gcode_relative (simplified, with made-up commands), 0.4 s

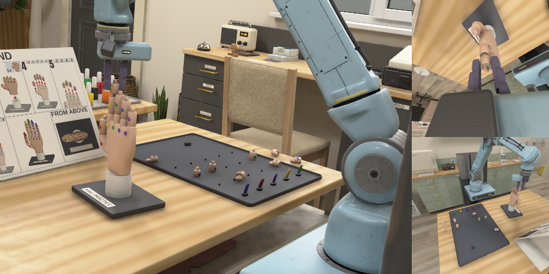R 591 149 245, 1 -1 -100, -54 -84 0, 18. Base. Camera -269 901 466, 60 -75 -27, -76 -64 10

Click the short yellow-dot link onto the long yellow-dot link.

G91 G1 X1.8 Y0.1 Z-2.3 A0.2 B0.0 C-2.6 S0.0
